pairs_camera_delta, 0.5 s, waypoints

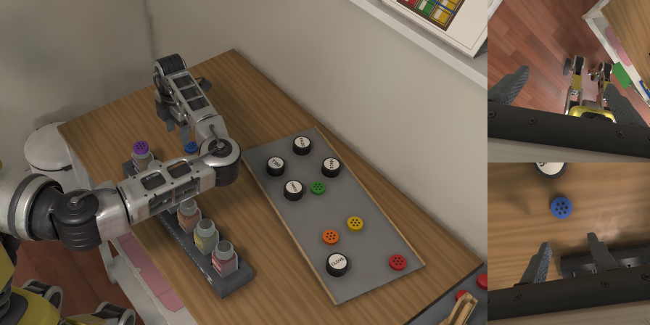R -169 -75 1511, 0 68 73, 63 57 -53, 54. L -659 -262 1328, 0 67 74, 95 23 -21, 110. Base. Camera 1973, 0 -67 -74

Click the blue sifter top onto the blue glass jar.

R: position x=+28 y=+5 z=+45 rotation rx=+0.4 ry=-0.1 rz=-0.8 | L: position x=+0 y=+0 z=+0 | base forward=+0 left=+0 turn_left=+0.0
